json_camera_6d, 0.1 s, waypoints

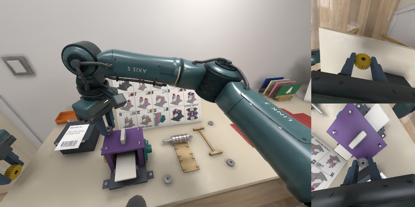R -150 77 358, -1 82 57, -34 53 -77, 24. L -422 200 333, 0 81 58, -19 -57 80, 37. Base. Head -8 35. Camera 1305, 0 -82 -57
{"right": {"position": [-0.150, 0.077, 0.358], "rotation": [0.939, 0.201, -0.278, -0.343, 0.533, -0.774], "gripper": 0.024}, "left": {"position": [-0.422, 0.200, 0.333], "rotation": [-0.982, 0.111, -0.155, -0.191, -0.569, 0.800], "gripper": 0.037}, "base": [0.000, 0.000, 0.000], "head": [-0.139, 0.609]}

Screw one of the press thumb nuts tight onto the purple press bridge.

{"right": {"position": [-0.152, 0.082, 0.360], "rotation": [0.942, 0.203, -0.266, -0.335, 0.532, -0.778], "gripper": 0.000}, "left": {"position": [-0.422, 0.200, 0.333], "rotation": [-0.982, 0.111, -0.155, -0.191, -0.569, 0.800], "gripper": 0.000}, "base": [0.000, 0.000, 0.000], "head": [-0.140, 0.602]}
